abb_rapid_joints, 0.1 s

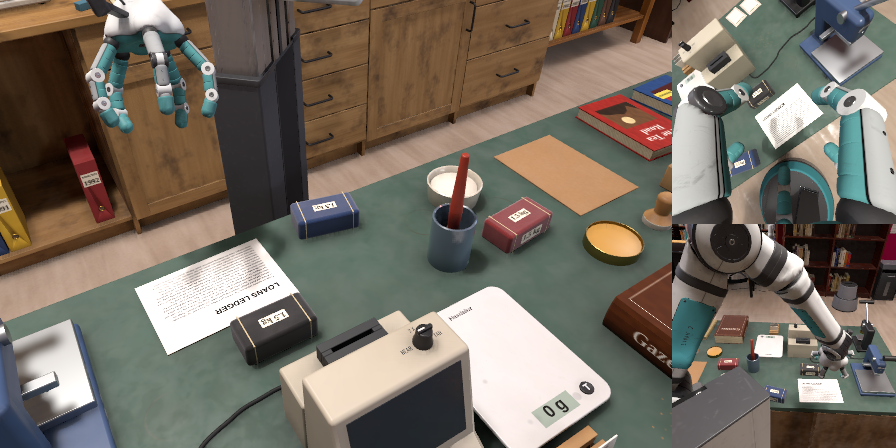R joints 109 22 120 69 28 58, -14 -558 270, 29 -53 -80, -59 56 -58, 113, tips 0 -68 147, 59 -19 147, 37 51 146, -37 51 147, -60 -20 147. Torso joints 787. Camera 374 -1124 629, -19 73 -65, 97 24 -1
MoveAbsJ [109.0,22.2,119.9,69.1,28.4,58.1], vmax, fine, tool0;
g_MoveTo 113.3;
Set_thumb [0.0,-68.3,147.1];
Set_index [59.3,-19.4,147.0];
Set_middle [37.0,50.8,146.4];
Set_ring [-36.6,51.0,146.9];
Set_little [-59.6,-19.6,147.0];
Set_torso [787.4];

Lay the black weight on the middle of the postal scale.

MoveAbsJ [109.5,24.2,121.0,84.1,31.5,32.3], vmax, fine, tool0;
g_MoveTo 112.7;
Set_thumb [0.0,-64.1,147.1];
Set_index [61.0,-20.2,147.0];
Set_middle [37.4,51.4,146.0];
Set_ring [-37.9,51.8,147.0];
Set_little [-60.2,-20.1,147.0];
